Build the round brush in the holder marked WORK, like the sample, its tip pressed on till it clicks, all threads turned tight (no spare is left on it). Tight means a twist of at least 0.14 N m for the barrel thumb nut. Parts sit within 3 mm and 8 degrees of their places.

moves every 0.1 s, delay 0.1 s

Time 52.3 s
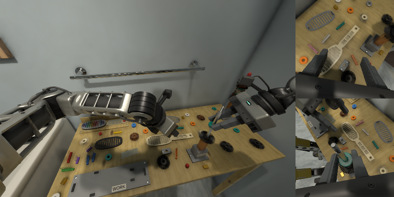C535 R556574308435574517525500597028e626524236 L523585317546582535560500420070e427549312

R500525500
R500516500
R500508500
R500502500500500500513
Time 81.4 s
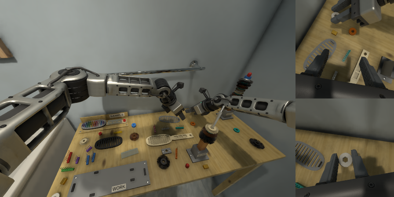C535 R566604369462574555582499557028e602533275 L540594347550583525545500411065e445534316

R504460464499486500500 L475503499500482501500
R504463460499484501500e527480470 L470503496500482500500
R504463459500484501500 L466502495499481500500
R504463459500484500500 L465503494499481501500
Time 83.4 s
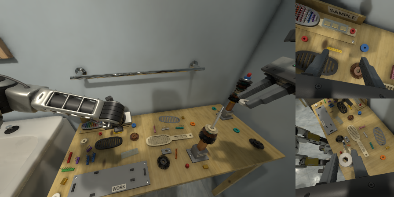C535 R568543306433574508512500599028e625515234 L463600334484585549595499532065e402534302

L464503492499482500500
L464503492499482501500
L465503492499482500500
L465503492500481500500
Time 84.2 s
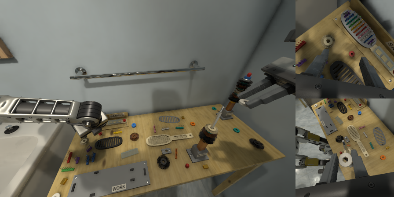C535 R568543306433574508512500599028e625515234 L433602328462586533565500576065e389535290

L468507492500484500500
L478512495500489500500
L488515497500493500500
L495510499
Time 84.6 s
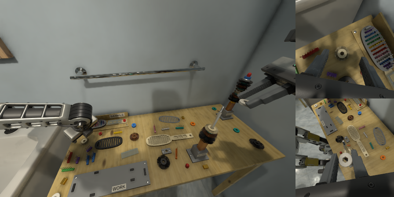C535 R568543306433574508512500599028e625515234 L421607325456587524548500588065e384536283

hold
hold
hold
R486499502 L498506502500500500486
R473499503500501500500 L495512503
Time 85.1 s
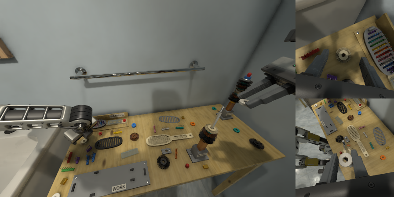C535 R568543307433574508513500599028e624514235 L421608325456587524547500588065e384537283

R470500503 L493519504
R475500503500501500500e495492508 L494522504
R486505502 L496519502
R495511500 L499513500
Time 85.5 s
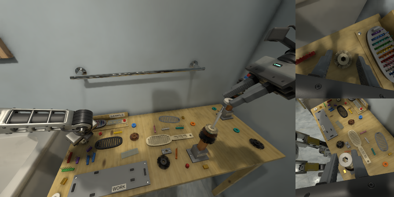C535 R556543308434574509514500599028e623511238 L418617326456587523546500589051e384539283

R500515500 L501506500
R501516500 L501502500500500500487
R500517500
R500519500
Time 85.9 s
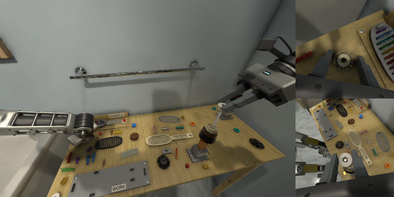C535 R555549308434574509514500599028e623514238 L418619326456586523547500588040e385540284

R501525500
R501531500 L500498500
R500533500e502507501 L500490500500500500497e497494499
R500531500 L502480500500501500500e497490497
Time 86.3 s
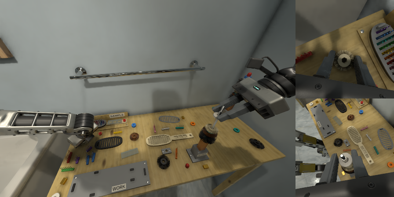C535 R556561308434574509514501599028e624518238 L418618326456587523547500588040e384539284

R500523500 L509471500500504500500
R500515500 L517468501500507500500
R500507500 L526473501500512500500
R500502500500500500513 L535482501500515500500
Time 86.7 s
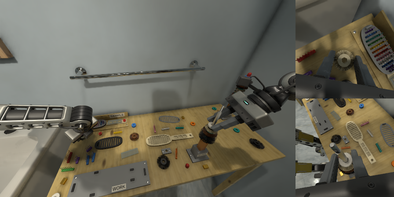C535 R555571308434574509514500599028e624520239 L423606327458587527554500584040e384535284

L540486501500517500500
R502500500500500500511 L542487501500518500500
R511497499 L542487501500518500500
R521495498 L543488501500518500500e522494524
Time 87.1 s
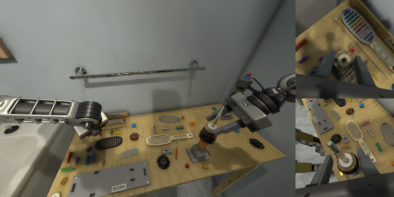C535 R556571308434574509514500599052e624520239 L439600327465587536572500570040e390535291

R533494498500502500500 L543488501500518500500e523493523
R542496501500504499500 L543488500500518500500e525492521
R544507509500509498500 L543487500500518500500
R542518518499514496500 L542487500500518500500
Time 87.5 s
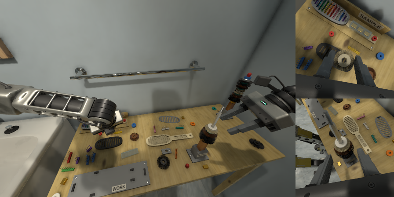C535 R572569308435575512519500598052e627523231 L460594327478586545590500544040e403531303

R541524522499517496500 L542487501500518500500
R540525524499518496500 L542488501500518500500
R541526524498518496500 L543488500499518500500
R541526525498518495500 L543487500500518500500e525490512
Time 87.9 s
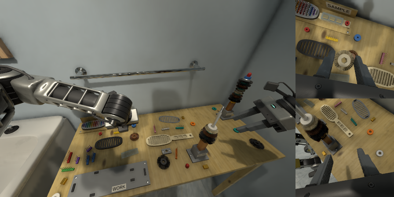C535 R590580318444579526543500590052e627525232 L479588326491586549598501518040e415529310

R540526525498518496500 L543487500500518499500e524490510
R541526525498518496500 L542487499500518499500e523492508
R541526525497518496500e494504520 L541486498500518500500e523492507
R541526524497518496500e492505523 L540485497500518500500e522491506
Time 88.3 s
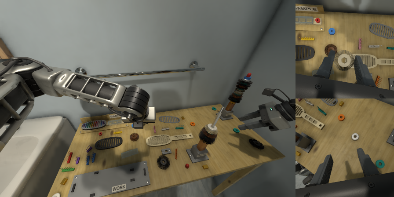C535 R609591328458583537566500575052e625527240 L498583326505587550599500490040e427525314

R540527524497518497500e491508525 L539484494500518500500e522490504
R536529522498517497500e490513526 L537482492500518500500
R525527515499511498500e491513520 L535481490500518499500
R513521508499506499500e493512514 L533479488500518499500
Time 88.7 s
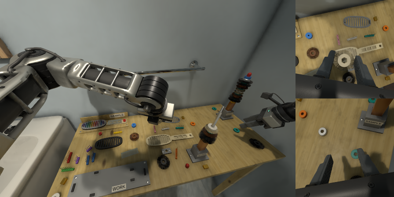C535 R625603338471586542583500556052e621532250 L515575323518587546593501463040e436520315

R505512504 L530477485500519500500
L529476483500519500500
L527473481500518500500
L525472478500518500500
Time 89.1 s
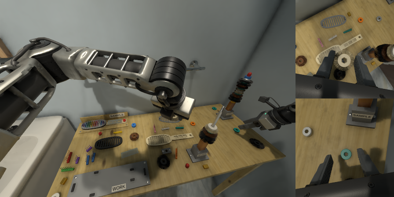C535 R628608339473587542584500553052e620534252 L529564316531587539578500438040e443515314

L524472477500518499500
L524472477500518499500
L525471479500517500500
L525473483500515500500
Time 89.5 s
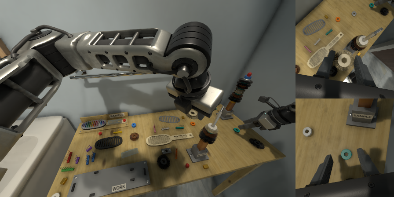C535 R628608339473587542584500553052e620534252 L539551305541586529558500419040e451510313

L522479492500510500500
R500500500 L518486500500505500500
L510493502
hold
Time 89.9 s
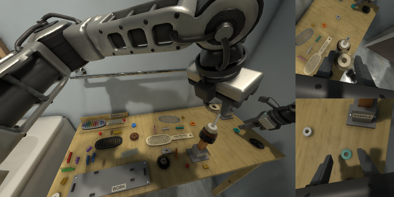C535 R628608339473587542584500554052e620534252 L548544302544587524547501412040e456508312

hold
hold
R499506502500500500486 L512500507
R497513504 L523500514
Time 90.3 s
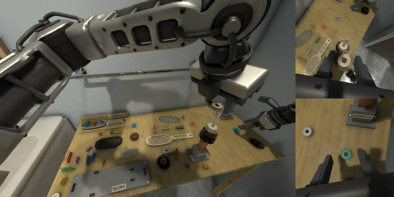C535 R628608339473587542584500553052e620534253 L549543303544587524547501412040e459508311

R496520506 L525500515
R497522506 L521501512
R498519504 L512507506500500499500
R499513501 L504514502
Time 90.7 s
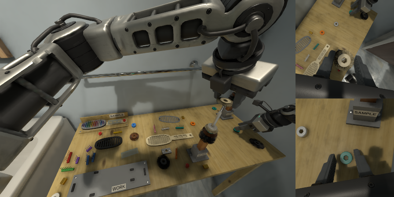C535 R626617341473587542584500554038e617540257 L559543308544587524547500412040e466510310

R500506500 L500517500
R500502500500501500487 L499519500
R500500500 L499522500
L500525500
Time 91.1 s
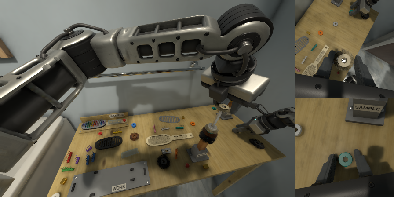C535 R626619342473587542585500553028e617541257 L559552309544586524547500412040e465514312

L500531500
R500498500500500500495 L500536500
R500490500 L500530500
R499480499500499500500 L500519500
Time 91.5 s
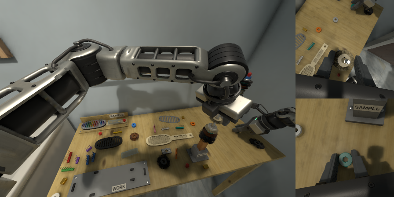C535 R626618341473587542585500553028e617540256 L559566309544587524547500412040e465521313

R494467495500496500500 L500509500
R487458491500493500500 L500503500500500500514
R478456486500489500500
R471459482499485500500e508476481 L498499499500500500519
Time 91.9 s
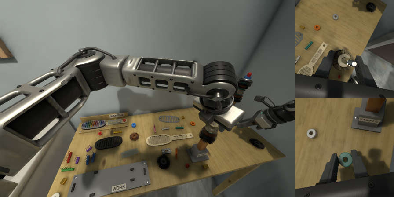C535 R622603339471587541581499559028e622530249 L559569309544586524547500412054e465522313

R469462479499483500500e506477481 L492497495
R468463479500482501500 L483495491
R467463479500482501500 L473493488
R467463479499482500500 L465495487e471492503
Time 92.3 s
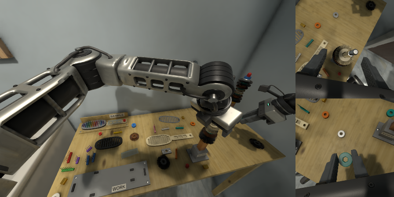C535 R610588331462587533566499576028e624523243 L555568307544586524547500412073e462521314

R467463478499482500500 L461504495e465497503
R468463478500482500500 L461514506499499501500
R468463479500483501500 L460520514
R468463479499483501500 L459523517500499500500
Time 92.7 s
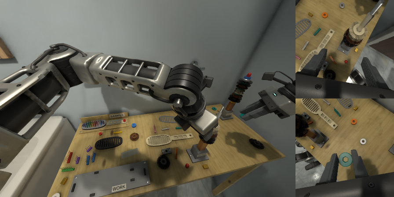C535 R594570321455587520540499592028e624517237 L537571306544587524548500412073e442523316

R468463479499483500500 L459525518500498500500
R468463479500483500500e495484501 L459525519
R468464480500483500500 L459524519500499500500
R468467483500485500500 L458524518e456512484
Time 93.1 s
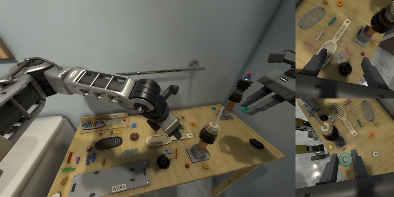C535 R579553311451587508515500599028e622510237 L519582314544586525550500413073e421530312

R473476489499491501500e494489506 L458524518500498501500e459509481
R480485495499496501500 L458525518e462510478
R489493499 L459525519500499500500e465510477
L459524519500498500500
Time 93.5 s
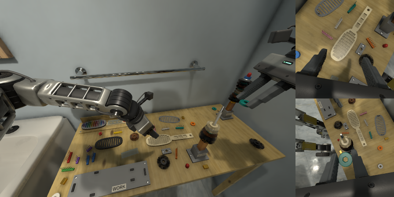C535 R569543307450587501503500600028e620507240 L500592322543587525551500414073e403534303

L461526518
L465527516
L475525510500499500500
L487519505
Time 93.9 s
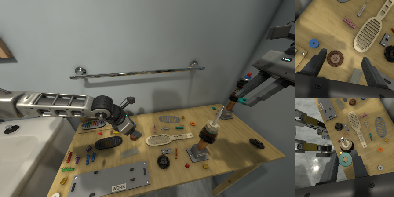C535 R568543307450587501503500600028e620506240 L484604330543587526553500415073e393538294

L496511502
hold
hold
hold
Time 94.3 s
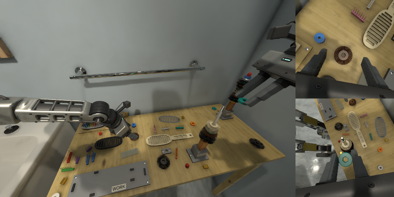C535 R568543307450587501503500600028e620507240 L482608331543587526553500415073e393539294

hold
R486500500501501500500 L503506502500500500486
R473499501 L505513503
R470499502500502500500 L505519503
R475501501 L505522504e510507508
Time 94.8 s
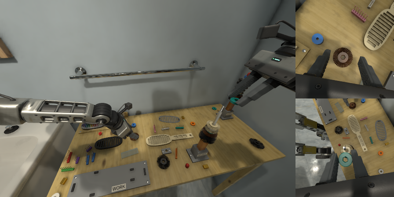C535 R559543308450587503505500600028e619505242 L484613332542587526553500415059e396542296

R486507500 L504519502
R496513500 L501513500
R500517500 L500506500
R500518500 L500502500500500500487
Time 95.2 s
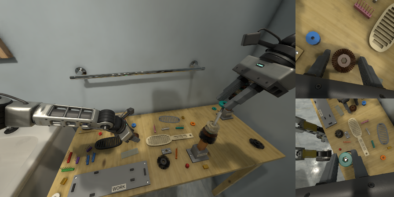C535 R556548308450587503505500600028e619506244 L485619332542587526553500415059e398544298

R500520500 L500500500
R501522500
R501528500e502506501
R500532500 L500498500
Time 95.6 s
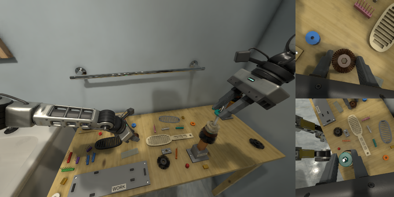C535 R556559308450586503505500600028e620509244 L485619332542587526553500415049e398544298

R500527500 L500490500500500500497
R500518500 L502479500
R500508500 L508467497500502500497
R500502500500500500513 L515458494500504500500
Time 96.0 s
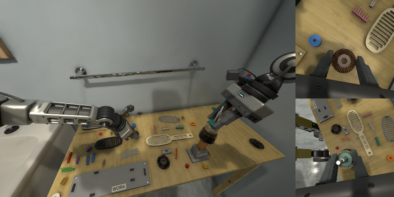C535 R556567308450587503505500600028e620512245 L486611332543587526552500415049e397541297

L523456491500506500500
R502499500 L531460487500509500500e517483515
R509498500 L535462486500510500500e522481518
R518495499e501499496 L535463486500510500500e525481517
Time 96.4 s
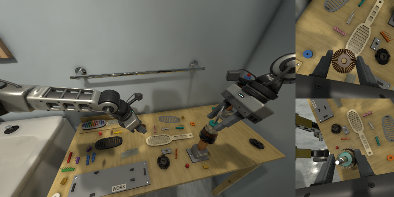C535 R557567308450586503505500600041e621512244 L499592326546587521541500409049e403533303

R530492498e507504484 L535463485500510500500
R539489496e509508480 L535463485500510500500
R544486493500500502500e510509476 L536463485500509500500
R543485490500500503500e509509475 L536463486500509500500
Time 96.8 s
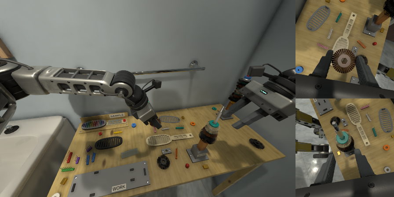C535 R573562306449586503505500600041e624515236 L514576320548587514527500404049e416525310

R542485487500500504500e507508477 L535463486500510500500
R539485487500500504500 L535463486500510500500
R530488490500500503500 L535463485500510500500
R519492493500500502500 L535463486500510500500
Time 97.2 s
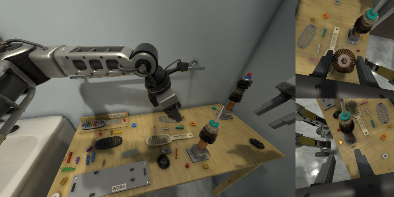C535 R590555300444583503506500600041e627518227 L530559313549587506512500401049e431516313

R509496497 L535465487500509499500
L534467488500508499500
R500500500 L529475493500505500500
L521485497
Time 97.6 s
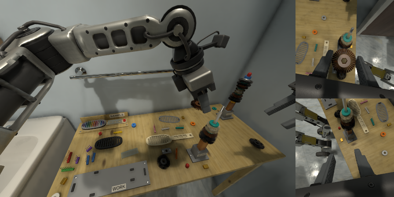C535 R592554300443582504506500600041e627518226 L543546308550587501501500400049e443511313

L511493499
L503498500500500499500
hold
hold
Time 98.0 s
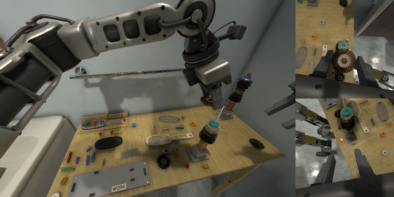C535 R592554299443582503506500600041e627518226 L547543308550587500500500400049e449509313

L514500501
L527500501
L529501500
L524501500500501500500
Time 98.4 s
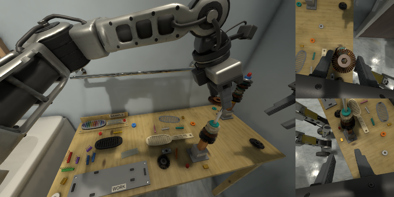C535 R592554300443582503506500600041e627518226 L556543308550587500501500400049e458509312

L514506500
L505512500
L500516500
L500517500
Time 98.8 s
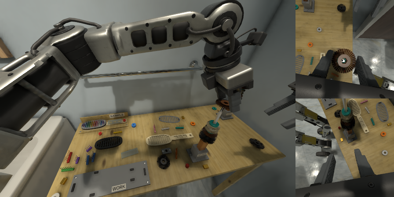C535 R592554300443582503506500600041e627518226 L560548308550587500500500400049e461511312

L500518500
L500520500
L499525501
L500529500
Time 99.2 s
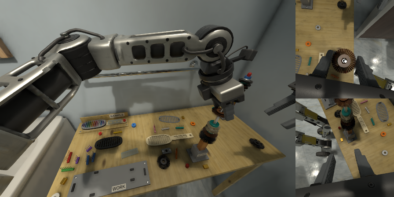C535 R592554300443582503506500600041e627518226 L560557308550587500500500400049e460516313

L500524500e499507502
L500516500
L500508500
L500503500500500500514
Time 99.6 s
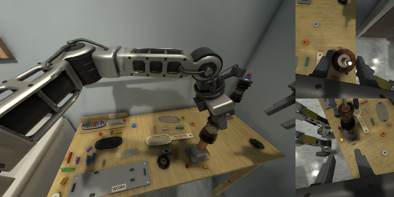C535 R592555300443582503506500600041e627518226 L560565308550587500500500400049e460518314

hold
hold
hold
L498499500
L490497500
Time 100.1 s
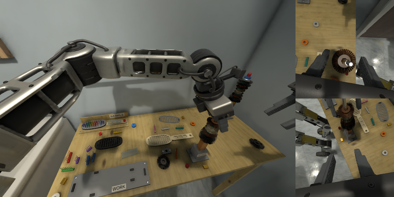C535 R592555300443582503506500600041e627518226 L560565308550587500500500400063e460518314

L479495500
L469494502500499500500
L465496507500498500489
L470505517500496499500
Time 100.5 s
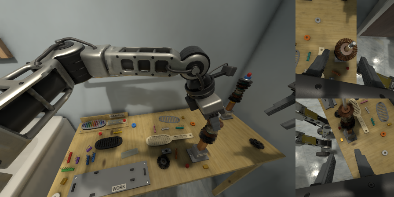C535 R592555300443582503506500600041e627518226 L551563308550586500500500400063e452517315

L477516528500494498500
L482523537500491497500
L485526542500490496500
L489528541501490496500
